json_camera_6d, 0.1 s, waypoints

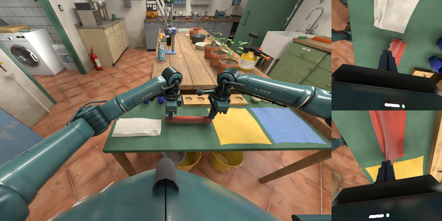R 228 28 550, 0 70 71, 0 -71 70, 2. L 23 27 550, 1 71 71, 1 -71 71, 2. Base. Head 0 45. Camera 1297, 0 -71 -71
{"right": {"position": [0.228, 0.028, 0.550], "rotation": [-1.000, 0.003, 0.003, 0.000, -0.710, 0.704], "gripper": 0.002}, "left": {"position": [0.023, 0.027, 0.550], "rotation": [-1.000, -0.005, 0.014, 0.013, -0.708, 0.706], "gripper": 0.002}, "base": [0.000, 0.000, 0.000], "head": [0.000, 0.785]}

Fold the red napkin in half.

{"right": {"position": [0.228, 0.015, 0.548], "rotation": [-1.000, -0.013, 0.013, 0.018, -0.714, 0.700], "gripper": 0.006}, "left": {"position": [0.023, 0.016, 0.547], "rotation": [-1.000, -0.013, 0.023, 0.025, -0.702, 0.712], "gripper": 0.006}, "base": [0.000, 0.000, 0.000], "head": [0.002, 0.783]}
